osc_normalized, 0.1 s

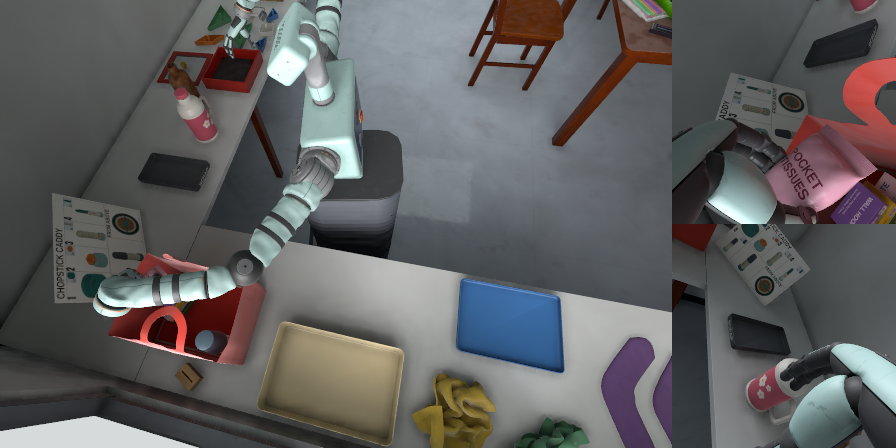R 373 -352 383, 0 0 -100, 84 54 0, 73, tips 13 -4 105, 18 82 106, 4 82 105. L 548 521 308, 0 1 -100, -77 64 0, 35, tips 12 -15 105, 17 -64 105, 3 -62 105. Base. Camera -78 730 1183, 8 -41 -91, -100 -4 -7

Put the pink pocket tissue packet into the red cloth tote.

[0.000, 0.000, 0.000, 0.000, 0.000, 0.000, -0.80, 0.000, 0.000, 0.000, 0.000, 0.000, 0.000, 0.000, 0.000, 0.000, 0.050, -0.001, 0.001, -0.001, 0.001, 0.055, 0.51, 0.000, 0.000, 0.000, 0.000, 0.000, 0.000, 0.000, 0.000, 0.000, 0.000, 0.000, 0.000]
